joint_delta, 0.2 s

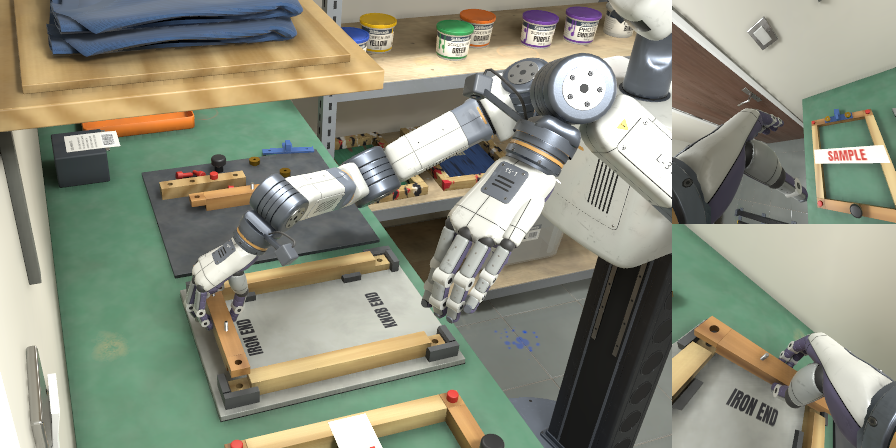R joints 57 19 -40 73 22 -82 39, 725 -181 68, 0 0 -100, 98 -17 0, 25, tips 15 28 124, 24 67 125, 6 67 125, -10 43 56, -22 42 51. L joints 110 41 -71 84 71 -102 50, 611 254 412, 0 0 -100, -97 -24 0, 96, tips 15 12 123, 21 -106 124, 4 -106 125, -13 -107 122, -28 -104 102. Torso joints 629. Base. Camera 1096 750 924, -44 -70 -56, -86 50 5

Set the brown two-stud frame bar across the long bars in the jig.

R499499499500499501501485t502521493i499489497m500491497r500499500l500500500 B500500500
